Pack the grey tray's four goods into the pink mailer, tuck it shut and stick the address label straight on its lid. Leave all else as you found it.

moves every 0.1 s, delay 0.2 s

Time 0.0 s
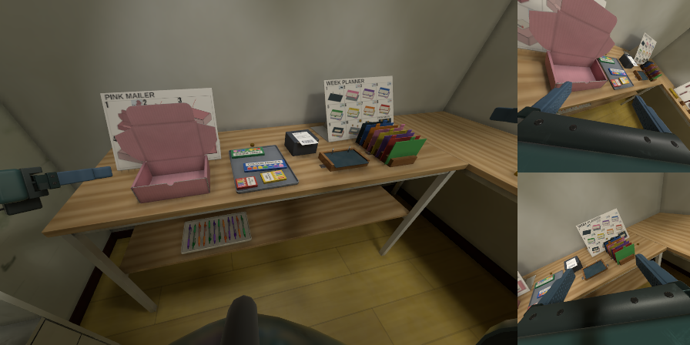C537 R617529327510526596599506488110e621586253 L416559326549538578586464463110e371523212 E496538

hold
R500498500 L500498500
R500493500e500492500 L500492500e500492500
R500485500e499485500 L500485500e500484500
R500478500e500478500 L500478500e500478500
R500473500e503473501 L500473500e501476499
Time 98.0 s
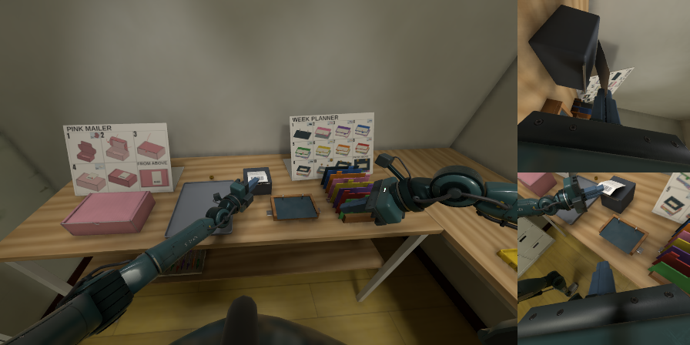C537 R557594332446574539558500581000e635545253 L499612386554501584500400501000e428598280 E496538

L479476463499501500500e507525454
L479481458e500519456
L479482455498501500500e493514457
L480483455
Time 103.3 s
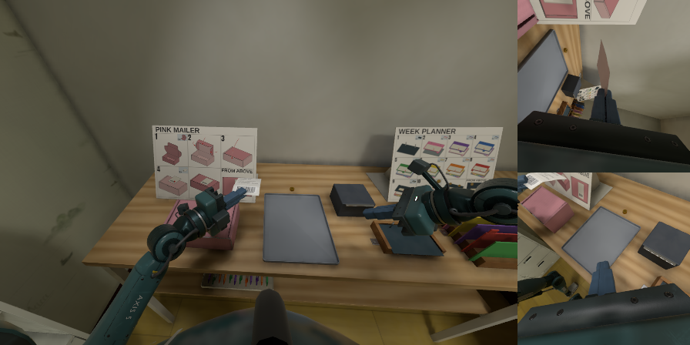C539 R574593322453574548571500570000e637544230 L497589342571506570501400507000e425615243 E506539

hold
hold
hold
hold
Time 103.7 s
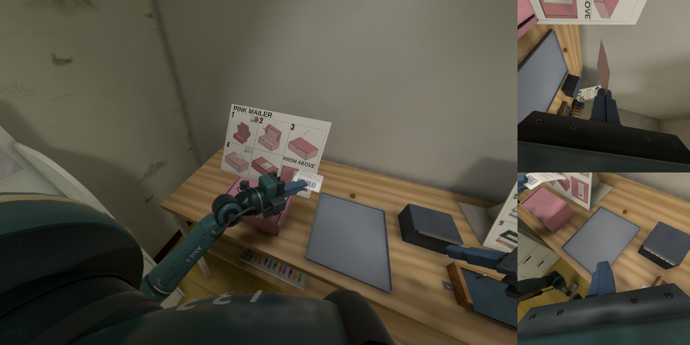C542 R600592293472574561590500543000e630543186 L534588338590506543503400506000e433615268 E525542

hold
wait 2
R495501504 L498501501
R489501509500499500500 L495503501
R479502517500497500500 L491506502
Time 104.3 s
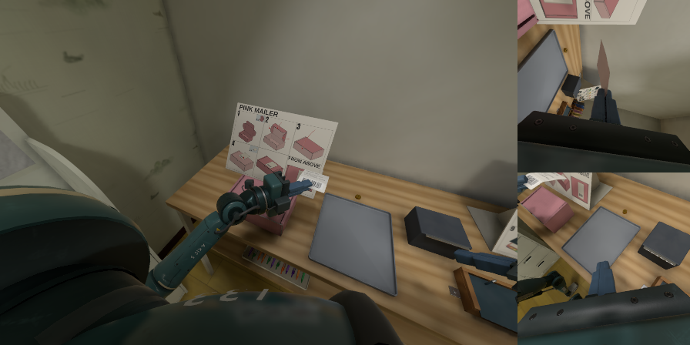C542 R601592292473574561591500541000e629543184 L536588337591506541504400506000e434614269 E526542

R471503524500496500500 L487508503
R463504531500495500500 L484510504
R459505535499495499500 L481511505
R456505537499495499500 L480512506
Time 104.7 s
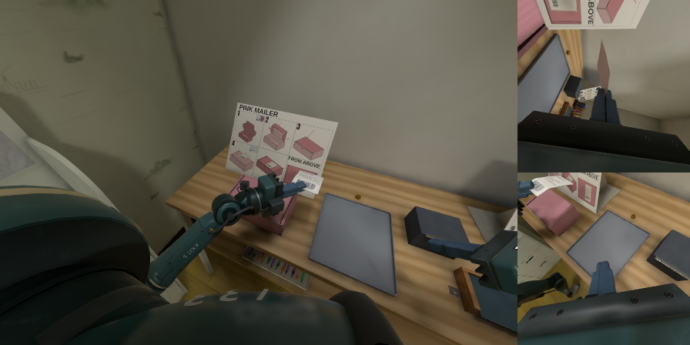C542 R591593300470574560589500545000e631551193 L532590338591506541504400506000e429613269 E526542

R455505537500495500500 L480512506
R455505537500494500500e487522557 L480512505e470483507
R456505537500494500500 L480512504499500500500e469480510
R455505537500495500500 L480513504e468476513
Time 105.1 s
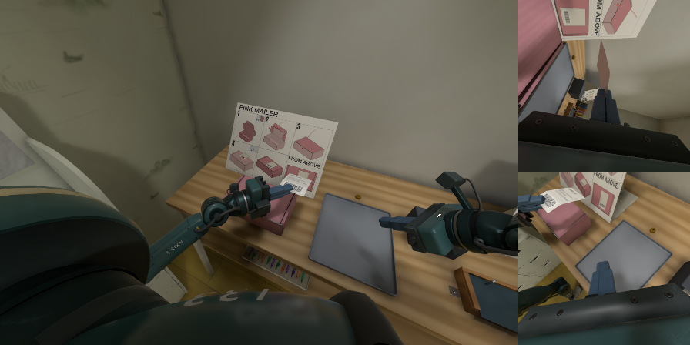C542 R573596315466575557585500552000e629566216 L524595340591506541504400506000e418608271 E526542

R456506536499495500500 L481511505e469473516
R456505536499494499500 L481512505
R455505537500494499500 L480513506500499501500
R456505536500495500500 L480512505e500506479
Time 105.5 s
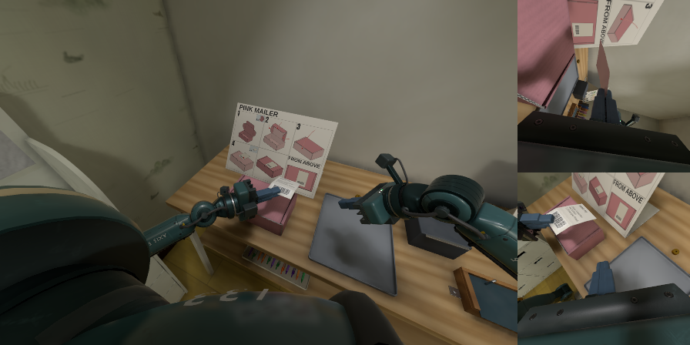C542 R554598330462576552581500559000e620572239 L515600342591506541504400507000e405599276 E526542

R457505535500495500500 L481511504e505511474
R460504533500495500500 L482511503e506510477
R466504529500496500500 L485509503e505507482
R477503520500497500500 L489507502e504504489
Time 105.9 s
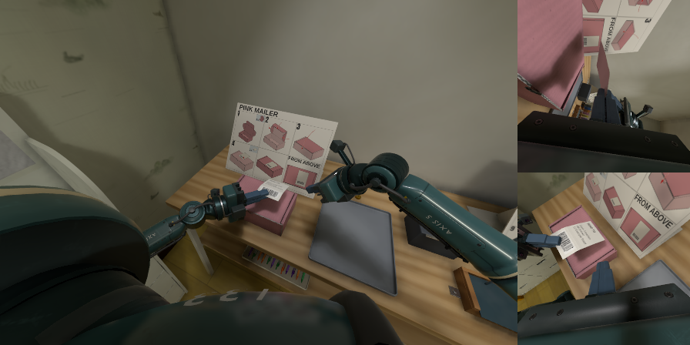C542 R536600345458577549576500565000e607574258 L507605344591507542504400507000e403598270 E526542

R486502513 L494504502
R494500507 L497502501
R498500502
R500500500
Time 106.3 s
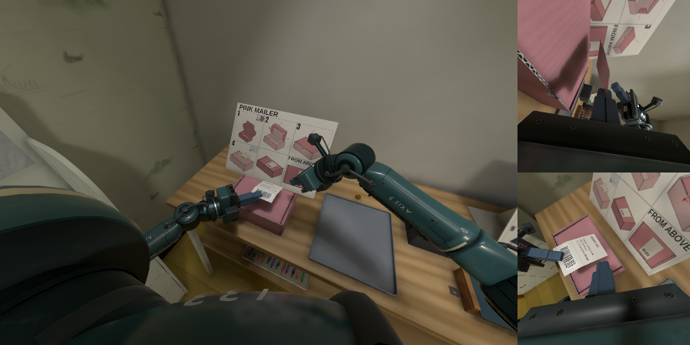C542 R526601352456577547573500568000e597573268 L503608345591507542504400507000e404600265 E526542

hold
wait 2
R498501501 L500502500
R496503503 L500503500
R492506506500499500500 L499505501
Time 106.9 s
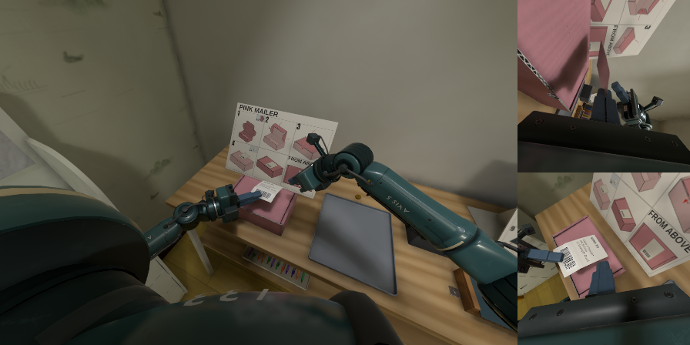C542 R526601352456577547573500568000e596573268 L503608345591507542504400507000e404600265 E526542

R488508509 L499507501
R484511511 L499509501499500499500
R482512512 L499510501
R482513512 L499511501
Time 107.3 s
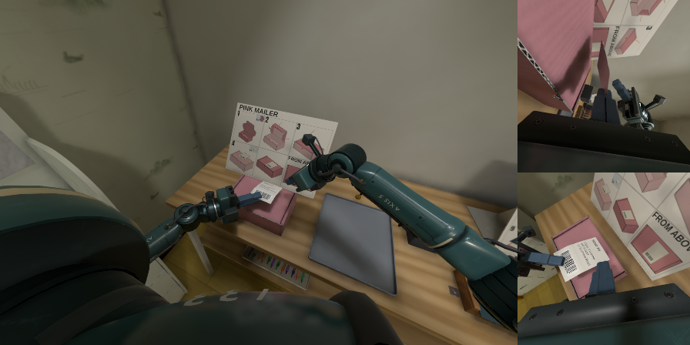C542 R523603355456577547573500569000e593573270 L503610345591507542504400507000e406602264 E526542

R481512513 L498511502
R482513512 L498510502
R483513511 L498509502
R487515509 L499508501
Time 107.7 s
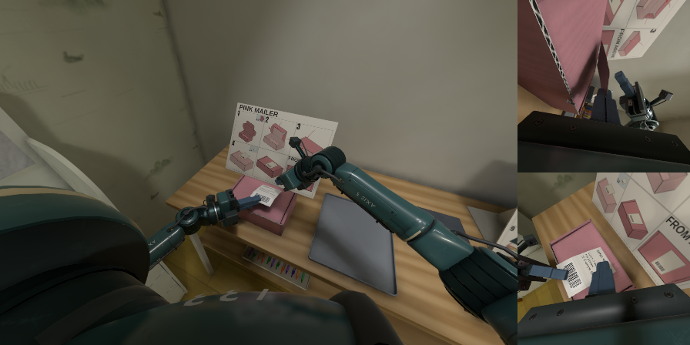C542 R515609360456577547573500569000e584574274 L502614345591506542503400508000e409604261 E526542

R491516507 L500506501
R495518504
R498518502 L500501500
R499515500
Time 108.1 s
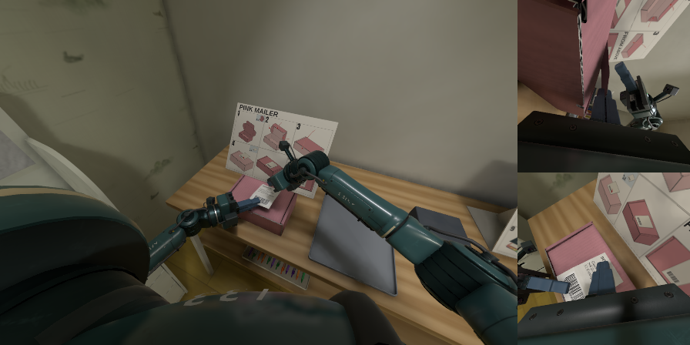C542 R510615363456577547573500569000e577575276 L502617346591507542503400508000e411605261 E526542

R500511500
R500507500
R500504500 L500500500500500500513
R500502500
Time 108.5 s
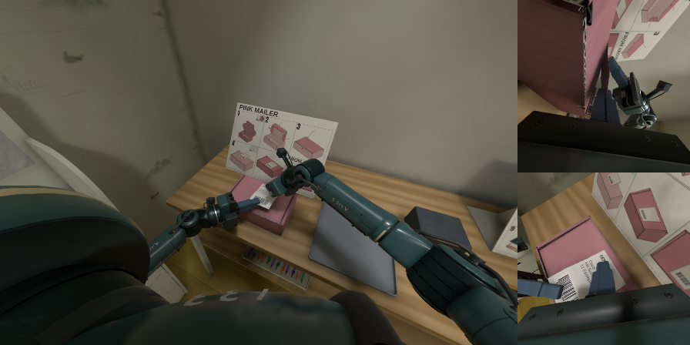C542 R509621364456577547573500569000e575577276 L502617346591507542503400508000e411605261 E526542

hold
hold
hold
hold
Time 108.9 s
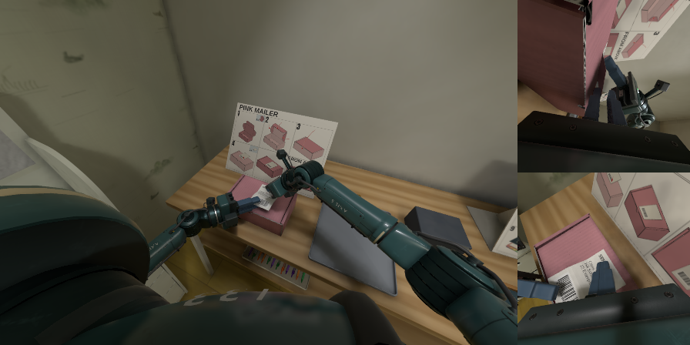C542 R509622364456577547573500569000e575578276 L502617346591506542503400508014e411605261 E526542

hold
L498500499
L495500498
R500502501 L490499496
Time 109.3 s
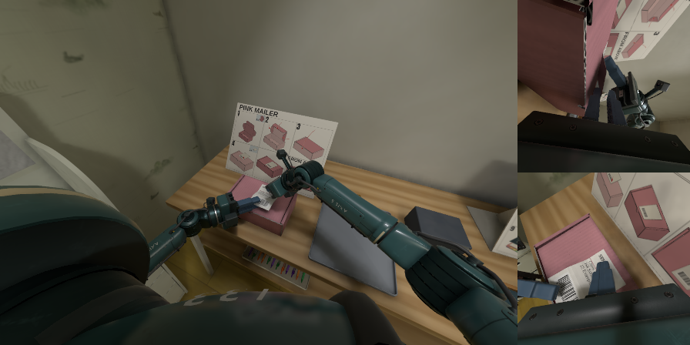C542 R509622364456577547573500569000e575578276 L502617346591507542503400508014e411605261 E526542

R501502501 L486498493
R501503501 L485498493
L486499494
L489499496
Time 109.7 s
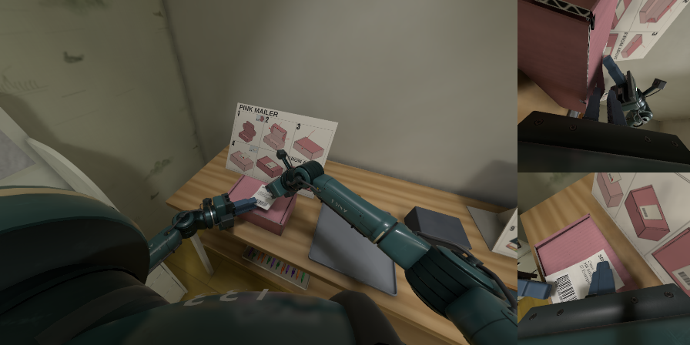C542 R509622364456576547573500569000e575578276 L498617344591506542503400508014e409604258 E526542

L492499498
R500501499 L496499500
R499498497 L497499501
R496495492 L495497503
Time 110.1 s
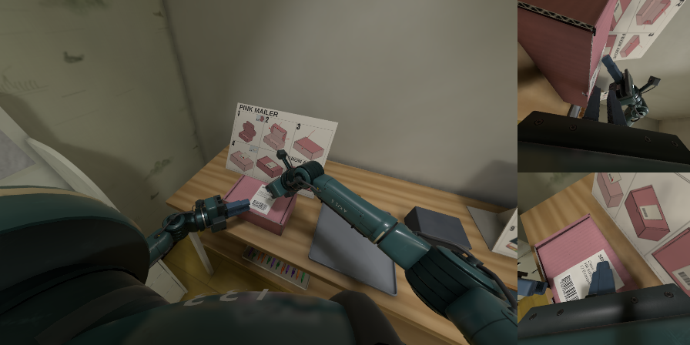C542 R509622364456576547573500569000e575578276 L493616342591507542503400508014e407602255 E526542

R493492489 L493496504
R492494486 L491495505
R492498484 L490495505
R493504486 L489495505
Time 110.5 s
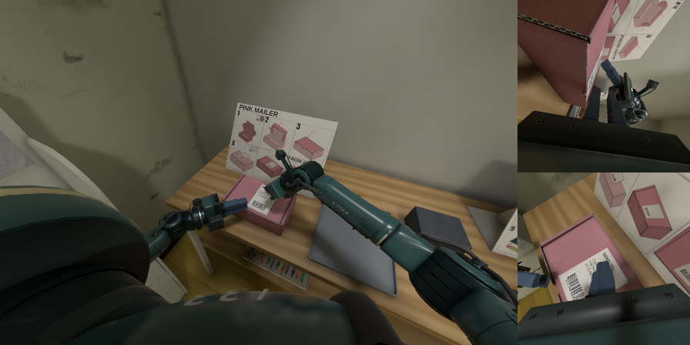C542 R508620361456577547573500568000e577578275 L491615343591507542503400508014e406602255 E526542

R494507490 L490495505
R497508495 L490495506
R499507498 L489494506
L489495505
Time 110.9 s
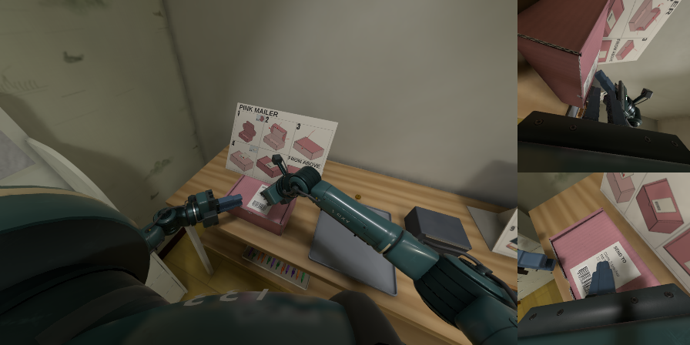C542 R505621356456577547573500568000e578580273 L487613345591507542503400508014e404600255 E526542

R499502499 L489495506
R498499496 L489495506
R496495492 L490494506
R494492488 L490494506
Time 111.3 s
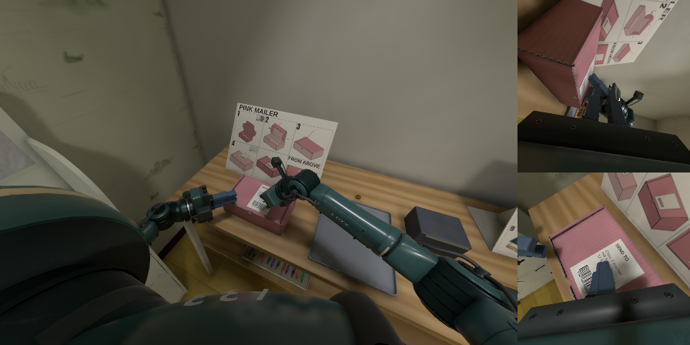C542 R504622355456576547573500568000e578581273 L482611348591507542504400508014e402599256 E526542

R492493485 L490495506
R492499485 L489495506
R492504486 L489494505
R495508490 L489494505
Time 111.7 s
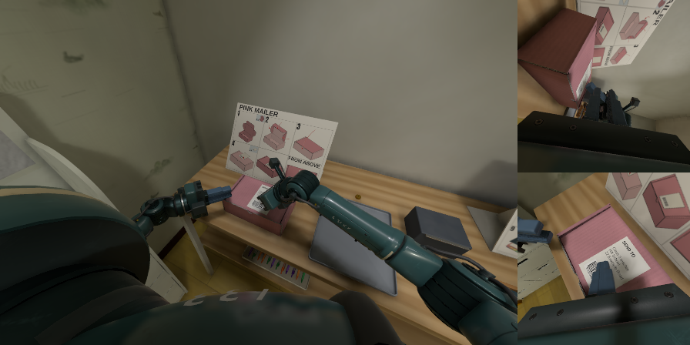C542 R502620351456577547573500568000e580582272 L478609350591507542504400508014e401597258 E526542

R497508495 L489495506
R500507499 L490495506
R500505499 L490494506
L491495505
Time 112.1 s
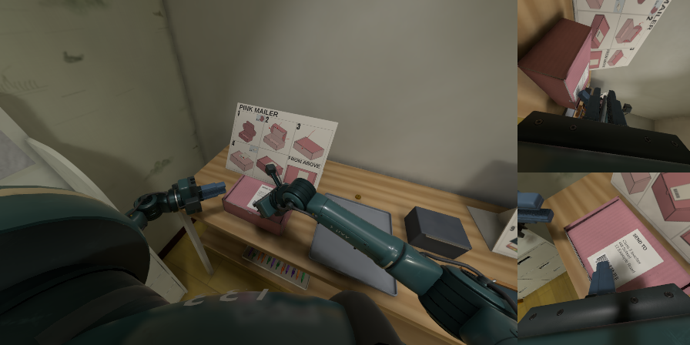C542 R500622346456577547573500568000e580584270 L474607352591507542504400508014e399596259 E526542

L492497504
R500504499499500500500 L494498503
L496498502
L498499502
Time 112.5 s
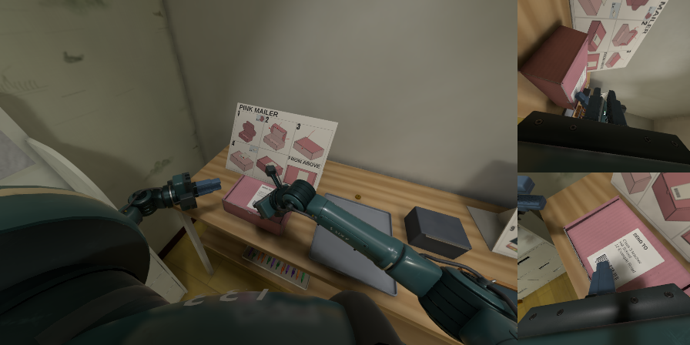C542 R500623346456576548573499568000e580584270 L470605354591507542504400508014e398595260 E526542

hold
hold
hold
R500499499
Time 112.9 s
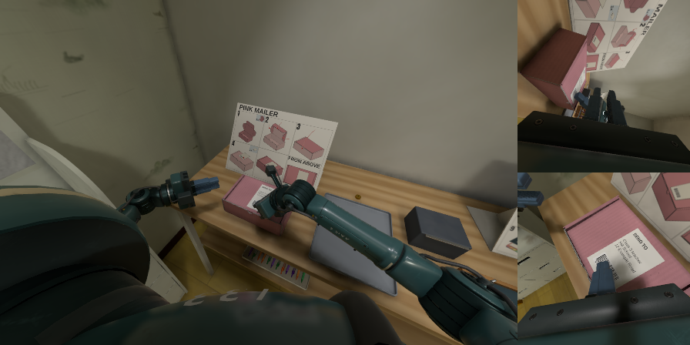C542 R500622346456576548573500568000e580584270 L469604355591507542504400508014e397594260 E526542

R501493499499500500521 L500500500500500500516
R505482501
R510473503500500500540 L500500500500500500526
R519468506
R526465508500500500540 L500500500500500500524
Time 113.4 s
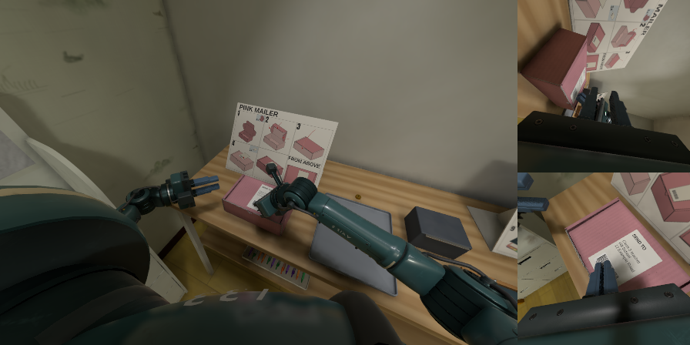C542 R501619346456576547573500568008e581583270 L469604355591507542504400508027e397594260 E526542

R533465510500500500534
R535465510
R534470509
R530474508
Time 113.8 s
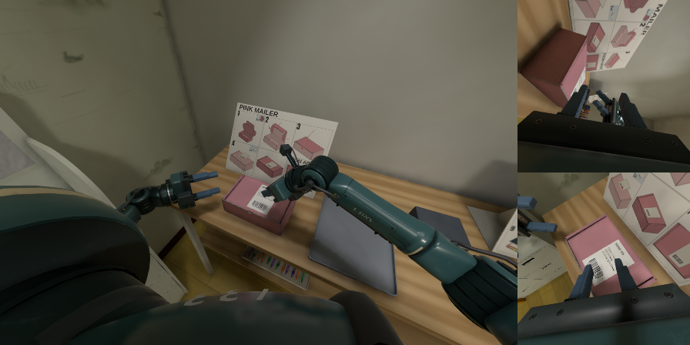C542 R511605349456576547573500568044e588576271 L469604355591507542504400508061e397594260 E526542

R522481506
R513488504
R506495502
R502498501
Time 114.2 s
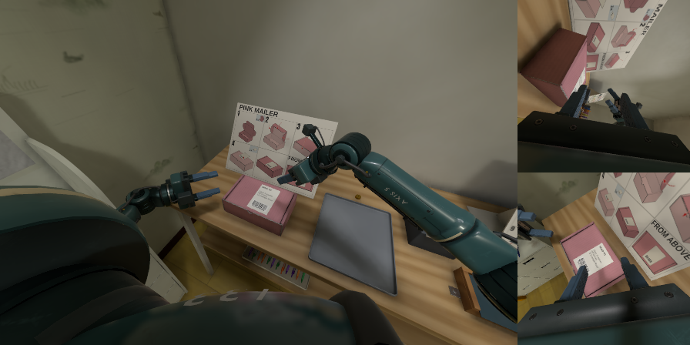C542 R523594353456576547573500569060e595570271 L469604355591507542504400508060e397594260 E526542

hold
R500500500
hold
hold
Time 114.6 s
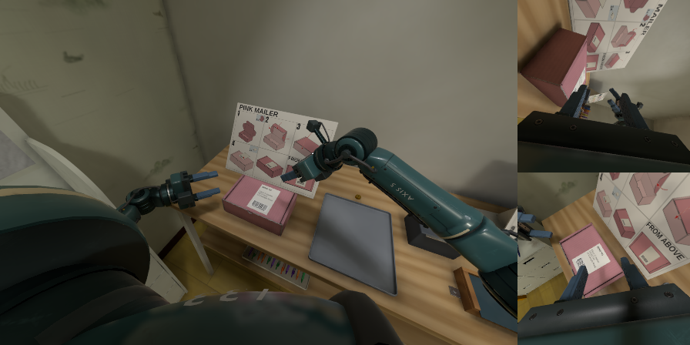C542 R525593353456576547573500568060e595569271 L469604355591507542504400508060e397594260 E526542

hold
hold
hold
hold
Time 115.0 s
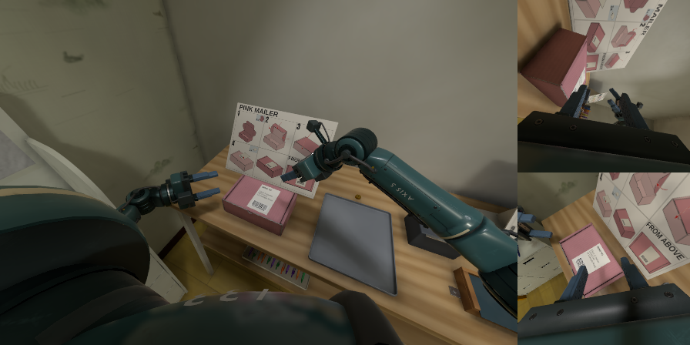C542 R525593353456576547573500568060e595569271 L469604355591507542504400508060e397594260 E526542

hold
hold
hold
hold
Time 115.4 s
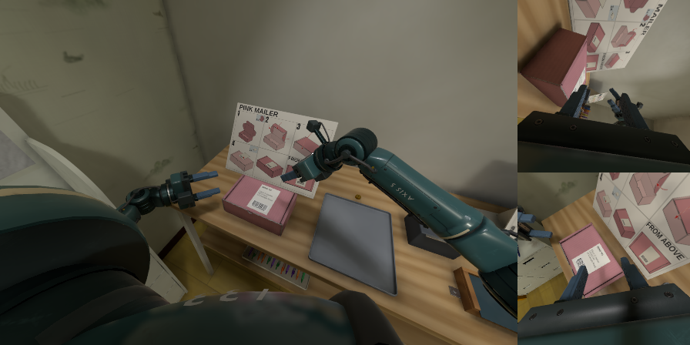C542 R525593353456576547573500568060e595569271 L469604355591507542504400508060e397594260 E526542

done
